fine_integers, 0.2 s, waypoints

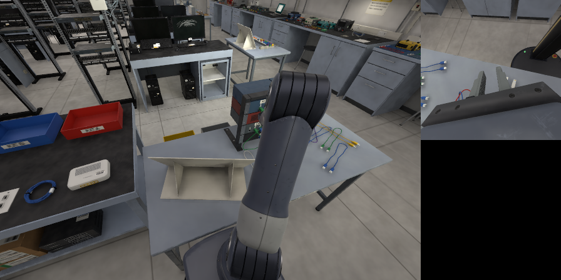R 290 -337 195, -57 -31 -76, -48 88 0, 26. Base. Head -20 45. Camera 17 125 753, 66 -24 -71, -34 -94 0
28972,-33673,19479,6072,-23663,2250,2625,0,0,0,-3506,7855

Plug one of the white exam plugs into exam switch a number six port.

29612,-31513,15863,4165,-23776,1560,2625,-4,0,-1,-3505,7855
